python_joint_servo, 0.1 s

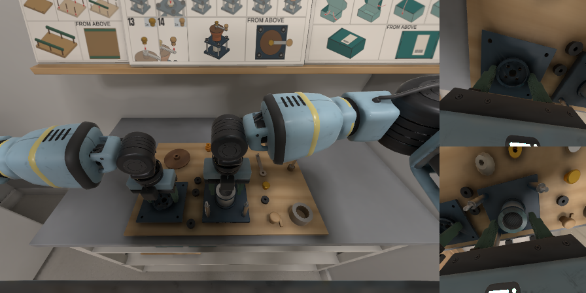R joints 120 16 -103 108 93 -77 -90, 406 -17 933, 0 0 -100, 0 -100 0, 67. L joints 110 45 -100 122 81 -81 -101, 402 176 891, 0 0 -100, 1 -100 0, 68. Torso joints 438. Base. Head 0 46. Camera 177 0 1350, 70 0 -72, 0 -100 0
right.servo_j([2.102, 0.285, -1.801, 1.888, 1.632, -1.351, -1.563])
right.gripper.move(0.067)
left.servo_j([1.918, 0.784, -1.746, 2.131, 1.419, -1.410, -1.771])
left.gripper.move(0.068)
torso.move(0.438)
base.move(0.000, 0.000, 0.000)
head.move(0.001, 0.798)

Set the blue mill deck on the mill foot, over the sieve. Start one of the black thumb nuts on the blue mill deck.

right.servo_j([2.103, 0.285, -1.799, 1.888, 1.634, -1.353, -1.564])
left.servo_j([1.921, 0.784, -1.743, 2.133, 1.423, -1.413, -1.770])
left.gripper.move(0.058)
head.move(0.001, 0.796)
